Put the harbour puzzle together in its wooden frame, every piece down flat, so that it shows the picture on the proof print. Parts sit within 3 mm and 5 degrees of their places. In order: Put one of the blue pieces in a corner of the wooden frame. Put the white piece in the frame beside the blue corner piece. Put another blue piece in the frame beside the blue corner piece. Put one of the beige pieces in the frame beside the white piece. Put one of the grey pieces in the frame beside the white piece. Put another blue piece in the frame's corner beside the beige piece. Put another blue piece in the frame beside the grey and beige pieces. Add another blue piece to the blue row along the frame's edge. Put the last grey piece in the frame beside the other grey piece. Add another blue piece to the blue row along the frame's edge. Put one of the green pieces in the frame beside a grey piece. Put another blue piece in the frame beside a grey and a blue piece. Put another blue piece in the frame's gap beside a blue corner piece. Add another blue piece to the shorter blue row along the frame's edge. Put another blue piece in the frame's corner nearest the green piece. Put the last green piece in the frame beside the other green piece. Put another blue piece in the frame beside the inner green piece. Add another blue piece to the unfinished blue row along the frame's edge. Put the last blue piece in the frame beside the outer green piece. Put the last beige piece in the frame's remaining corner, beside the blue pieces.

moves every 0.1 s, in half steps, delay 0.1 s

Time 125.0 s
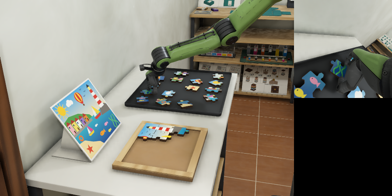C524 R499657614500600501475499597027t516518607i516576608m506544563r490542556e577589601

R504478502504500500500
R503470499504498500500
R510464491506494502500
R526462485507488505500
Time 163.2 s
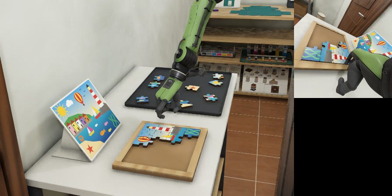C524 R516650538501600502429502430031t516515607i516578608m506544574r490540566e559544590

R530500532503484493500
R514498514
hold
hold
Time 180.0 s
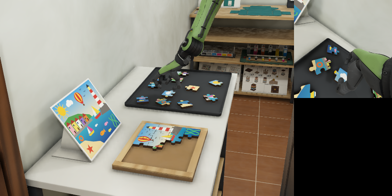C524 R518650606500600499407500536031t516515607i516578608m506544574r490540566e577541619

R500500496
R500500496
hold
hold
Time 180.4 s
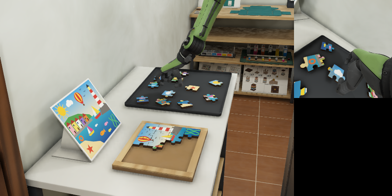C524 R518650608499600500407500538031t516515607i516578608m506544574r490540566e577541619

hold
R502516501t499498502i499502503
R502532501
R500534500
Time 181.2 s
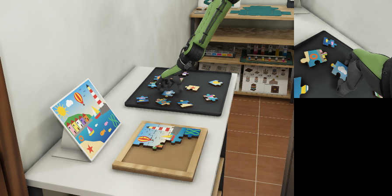C524 R518657608500600500407500538034t515513609i515580611m506544574r490540566e582550616

hold
hold
Rt501504497i501496497
Rt501505497
Rt501505498i501496498
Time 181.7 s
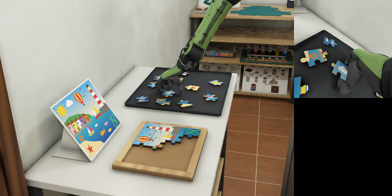C524 R518658608500600500407500538033t515514609i515579610m506544574r490540566e582551616

Rt500505499i500497499
Rt500502500i500499500
Rt500504499i500496499m500500499r500500499
Rt501507499i501493498m500500497r500500497
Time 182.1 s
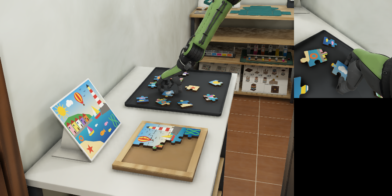C524 R518658608500600500407500538028t516518607i516576608m506544574r490540566e582551616

Rt501509498i502491497
Rm500500497r500500497
Ri501491497m500500497r500500497
Rm500500497
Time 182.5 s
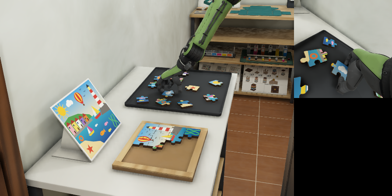C524 R518658608500600500407500538027t516518607i517576608m506544570r490540562e582551616

Rm500500497r500500497
hold
Rm500500497r500501497
R500494500
R500486500m500500497r500501498
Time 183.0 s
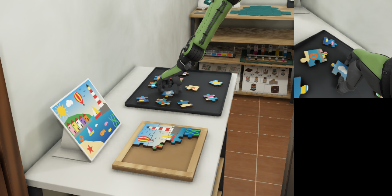C524 R518658608500600500407500538027t517518607i516576608m506544566r490541558e582550616

R500478500
R499472497m500501498r500501499
R481466488500498504500
R464466477501496507500
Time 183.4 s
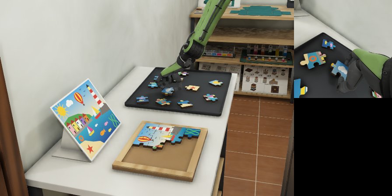C524 R518652608499600500407499538028t517518607i516576608m506545564r490542557e578544618

R461476473503498508500
R470490477504500506500
R484496487
R495498496
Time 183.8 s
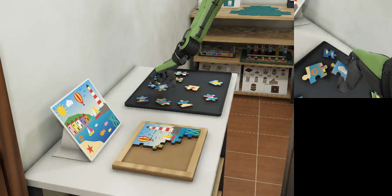C524 R510648603494600502407494536028t517518607i516576608m506545563r490542556e576544616

hold
hold
R498500499500500500500 B500500501
B500500509
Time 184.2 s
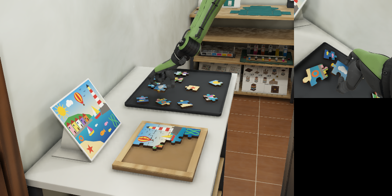C524 R510648602494600502407494536028t517518607i516576608m506545563r490542556e575544616

B500500524
R501500498 B500500541
R500500496 B500500554
B500500563
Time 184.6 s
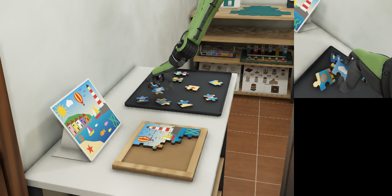C524 R505648589494600501404494528028t517518607i516576608m506545563r490542556e568544606

R502498496 B500500567
B500500565
B500500559
B500500549
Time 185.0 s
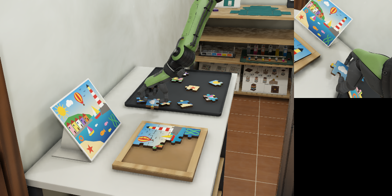C524 R500648556494600500401494508028t517518607i516576608m506545563r490542556e558544586

R499500502 B500500535
B500500518
R500500504t499509497m500500499r500501499
hold
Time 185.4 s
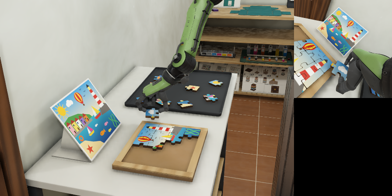C524 R499648541494600500400494499028t517518607i516576608m506545563r490542556e555544579

hold
hold
hold
R487492473500502504500
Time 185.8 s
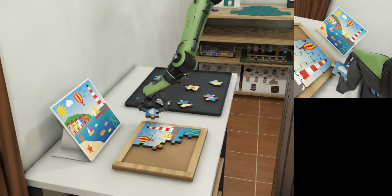C524 R499648542494600500400494500028t516518607i516577608m506545562r490543555e555544579

R472488446498504510500
R465492417497508512500
R462496396500514511500
R465496380501520509500
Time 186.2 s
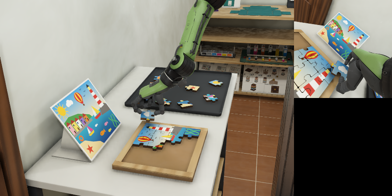C524 R493647529487599499401487505028t516518607i516577608m506545562r490543555e557555570

R467496374499524502500
R476496380500524496500
R485496393502522490500
R495496416501516487500
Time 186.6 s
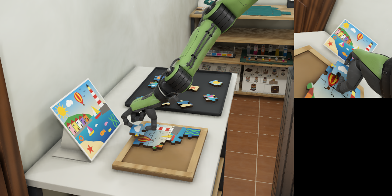C524 R487647503488599502403488522028t516518607i516577608m506545562r490543555e559567543

R502496438500512489500
R503496467500506494500
hold
hold
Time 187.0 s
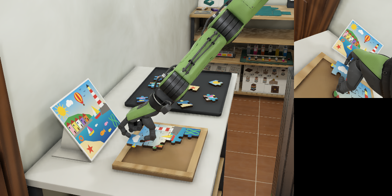C524 R487647491495600504404495529028t516518607i516577608m506545562r490543555e560568532

hold
hold
hold
R498498499
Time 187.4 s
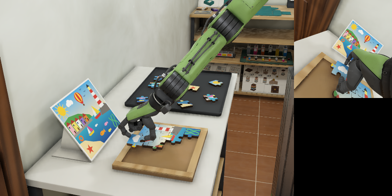C524 R487647492495600503404494529028t516518607i516577608m506545562r490543555e560568532

R498498499
hold
hold
R503516499494500500500
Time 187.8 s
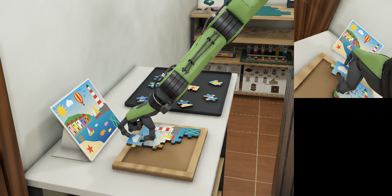C524 R487646492495600503404494529028t516518607i516577608m506545562r490543555e560568532

R504530500489500500500
R504526502492500499500
R502516501496500498500
R500512500
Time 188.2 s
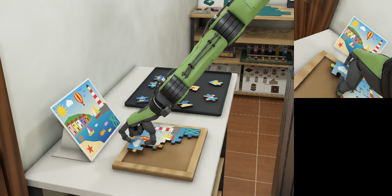C524 R487652491496600498404497529028t516518607i516577608m506545562r490543555e561569530

R500508500
R500506500500500500500
R500504500
R500504500500500500500
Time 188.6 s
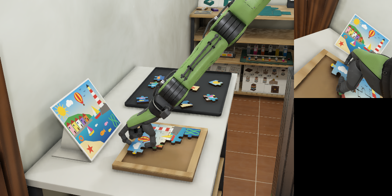C524 R487653491497600497404498529028t516518607i516577608m506545562r490543555e561569529

R500504500
R500504500500500500500
R502504501
R501504503500502500500
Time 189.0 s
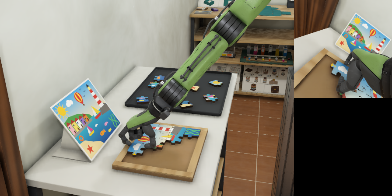C524 R487654491497600497404498529028t516518607i516577608m506545562r490543555e561569528

hold
R500500500500500500500
hold
hold
Rt500504499i501495499
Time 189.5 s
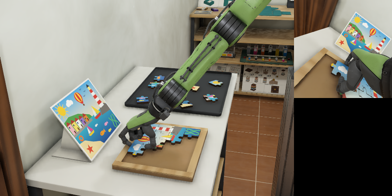C524 R487655492497600497404498529028t516518607i516577608m506545562r490543555e561569528

R500500500t499500500i500499500
Rt500498500i500502500
Rt499498501i499503501
Rt500498501m500500501
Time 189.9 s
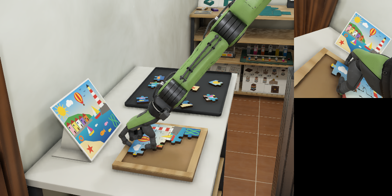C524 R487655492498600497404499529030t516517607i516578608m506545562r490543555e561569527

Ri500501500m500499505r500498504
Rm500499506r500497506
Rt500499499i500499499m500500506r500498507
Rm500500506r500499506
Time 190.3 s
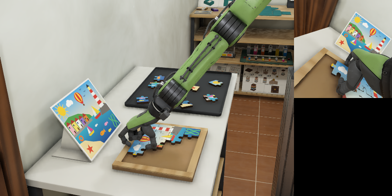C524 R487655492498600497404499529031t516516608i516579608m506544568r490541561e561569527

Rm500500505r500500504
Rm500499504r500500503
R500494500
R500482500501500503500
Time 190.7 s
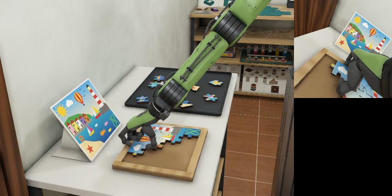C524 R487654492497600497404498529031t515515607i516579608m506543574r490541566e561569528

R493474512501496507500
R478474532499486513500
R472482558498476516500
R479492582496466516500
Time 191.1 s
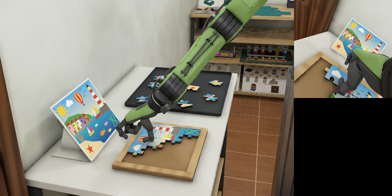C524 R484649496490599497403491523031t515515607i516579608m506543574r490541566e560568536

R490496599497460512500
R497492609500458506500
R500488612500458500500
R502482611502460494500
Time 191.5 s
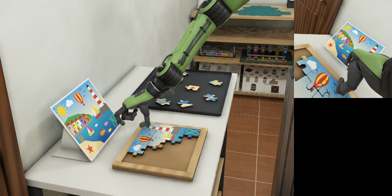C524 R481647522486599491402485489031t515515607i516579608m506543574r490541566e555556565

R503474609506464490500
R505468606509466484500
R505466599511470483500
R504464590512474481500
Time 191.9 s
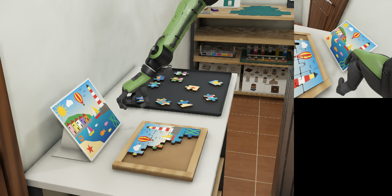C524 R482642542496600494406494466031t515515607i516579608m506543574r490541566e551543574

R505466573511480483500
R505472556510484487500
R505480536508490490500
R502490516
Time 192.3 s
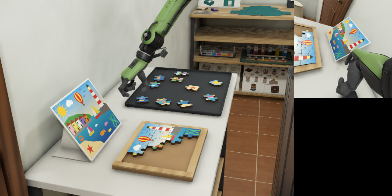C524 R483635558508600503413508452031t515515607i516579608m506543574r490541566e546530576

hold
hold
hold
B500500494
B500500483
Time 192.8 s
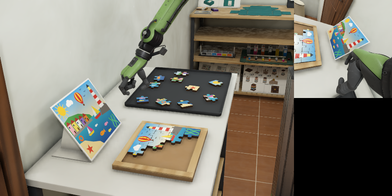C524 R484635559508600503412509452031t515515607i516579608m506543574r490541566e546529577

B500500471
R500500504 B500500460
B500500450
R501500503 B500500441
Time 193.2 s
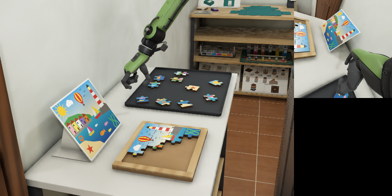C524 R487635580509600503408509463031t515515607i516579608m506543574r490541566e551529590

B500500434
B500500428
R501498503 B500500425
B500500424
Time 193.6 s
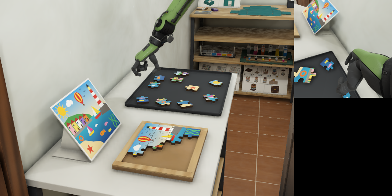C524 R498635617509600501402509483031t515515607i516579608m506543574r490541566e563530613

B500500424
B500500426
R501500498 B500500431
B500500437
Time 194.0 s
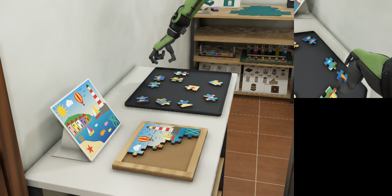C524 R519635652509600498401509506031t515515607i516579608m506543574r490541566e581530633

B500500444
B500500453
R499498497 B500500463
B500500475
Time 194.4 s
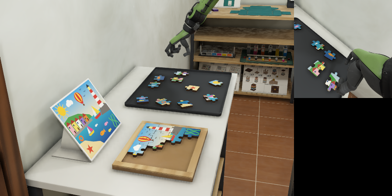C524 R535635671509600497402509519031t515515607i516579608m506543574r490541566e593530643

B500500487
R498500495
hold
hold
